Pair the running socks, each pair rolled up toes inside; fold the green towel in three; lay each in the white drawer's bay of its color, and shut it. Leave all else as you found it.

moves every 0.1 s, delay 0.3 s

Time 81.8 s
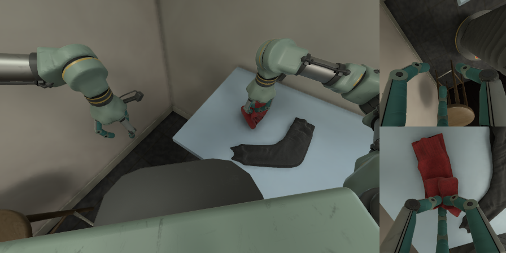C556 R563614351509599505504505400005t500489645i508504644m489505645e616561310 L442606322499600500586500448060t500538647i533481647m467481647e380531294 E492556

R520504517487489518500
R518508516486489518500
R517510515485489517500
R514513513484489517500
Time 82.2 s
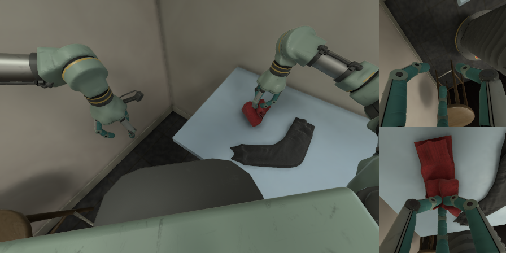C556 R569614357489599491515492401005t500489645i508504644m489505645e619563307 L442606322499600500586500448060t500538647i533481647m467481647e380531294 E492556

R512515512484490517500
R511518510483490516500
R509519508484490515500
R506515505488493511500
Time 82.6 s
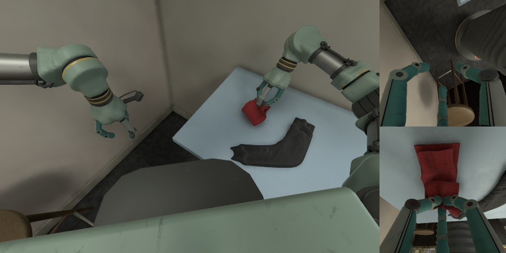C556 R574617361473592473528481406005t500489645i508504644m489505645e615565310 L442606322499600500586500448060t500538647i533481647m467481647e380531294 E492556

hold
hold
hold
hold
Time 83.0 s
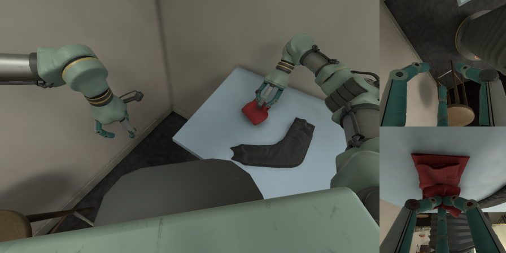C556 R577623363463582455541471413005t500490645i507504643m489505645e604568318 L442607322499600500586500448060t500538647i533481647m467481647e380531294 E492556

hold
hold
Rt500506497i493496495m512495493
R499498498t500492500i506503500m499503498
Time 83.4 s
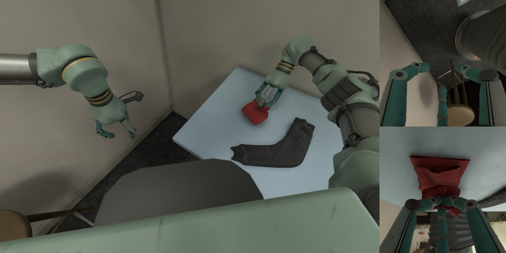C556 R577623364462581454542471414005t500490645i507504643m489504645e602568320 L442606322499600500586500448060t500538647i533481647m467481647e380531294 E492556

Rt500477502i521512503m483512501
Rt500475502i525515503m477515501
Rt500478502i522513503m478513502
Rt500489500i512507501m488507501
Rt500496500
hold
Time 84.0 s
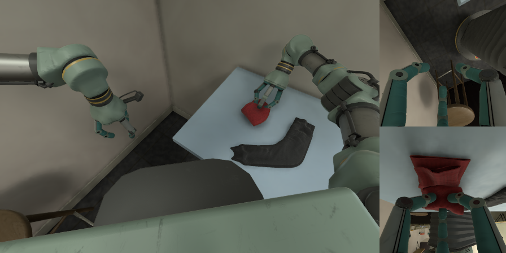C556 R577623363463581454542471414037t500471646i522513646m478513646e602568320 L442606322499600500586500448060t500538647i533481647m467481647e380531294 E492556

R499496498502500498500
R499492498505501495500
R499486498509502491500
R500480498513503487500
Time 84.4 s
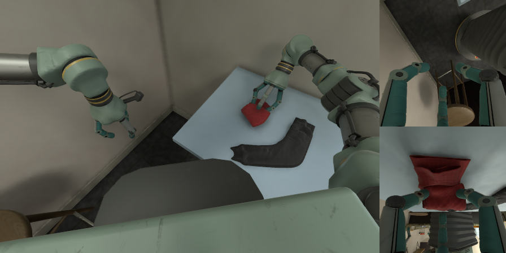C556 R577623363463581454541471414062t500461647i534519647m466520647e602568320 L442606322499600500586500448060t500538647i533481647m467481647e380531294 E492556

R499476498516504484500
R498474498518505482500
R495475496519505481500i499500500m501500500
R491476493520505481500
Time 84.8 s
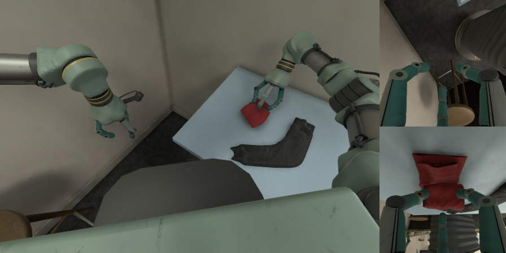C556 R577621363468586461538474411062t500461647i534519647m466520647e607567316 L442606322499600500586500448060t500538647i533481647m467481647e380531294 E492556

R487480489520505481500
R483486485519504481500
R480491483519504481500
R479495482519504481500
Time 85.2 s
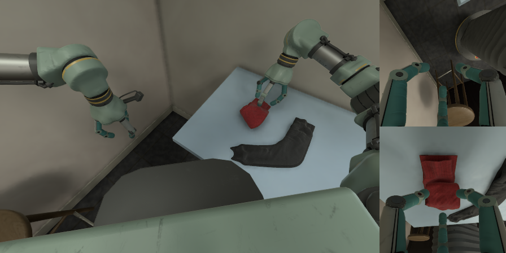C556 R577614364485597479530485406062t500461647i533520647m466520647e614563311 L442606322499600500586500448060t500538647i533481647m467481647e380531294 E492556

R478497482519505481500t500501500
R478499482519505481500
R478499482519505481500
R478499482519505481500
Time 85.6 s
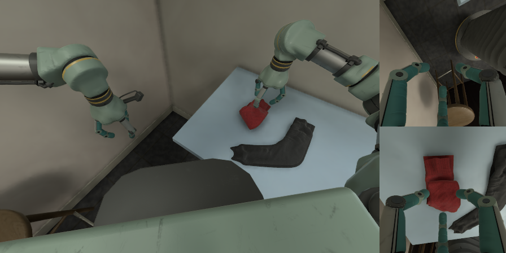C556 R572611360505600500523499403061t500461647i533520647m467520647e617560309 L442606322499600500586500448060t500538647i533481647m467481647e380531294 E492556

R480499483518504483500
R483499485515504485500
R489499489511503489500
hold
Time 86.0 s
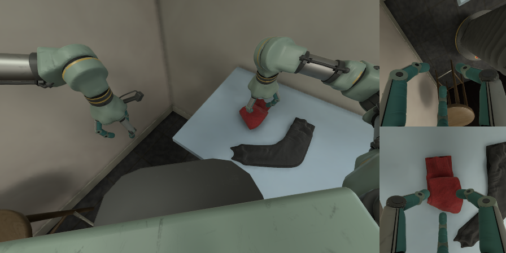C556 R566611355525595519520514403061t500462647i533520647m467520647e614558312 L442606322499600500586500448060t500538647i533481647m467481647e380531294 E492556

hold
R499498498
hold
hold
